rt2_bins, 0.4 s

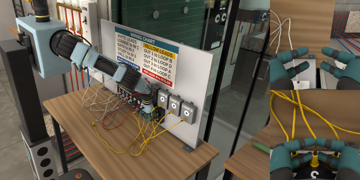R 485 -280 58, 7 0 -100, -7 100 0, 0, tips 19 -5 107, 19 6 106, -19 12 107, -19 -12 107. L 360 340 204, 4 0 -100, 0 100 0, 24, tips 19 20 109, 19 -20 109, -19 -20 109, -19 20 109. Base. Camera -268 -1089 884, 55 68 -49, 78 -62 1

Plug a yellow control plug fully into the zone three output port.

0 128 128 128 128 128 128 196 128 108 135 128 151 139 128 149 140 128 108 140 128 128 128 128 128 128 201 128 128 128 128 128 128 128 128 128 128 128 128 128 128 128
